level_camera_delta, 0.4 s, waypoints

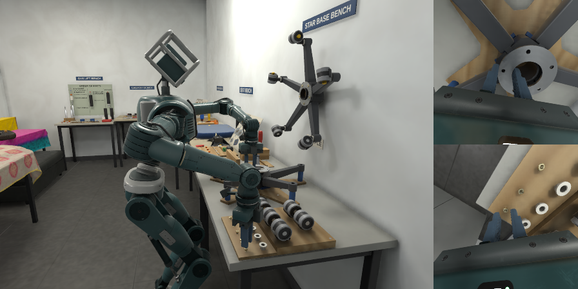R 89 461 685, 1 100 0, 48 -1 88, 20. L 165 401 1208, 0 100 -1, 98 0 20, 28. Base. Camera 500, 0 23 97, 100 0 0

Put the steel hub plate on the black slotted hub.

R500500500 L499509501500501500473
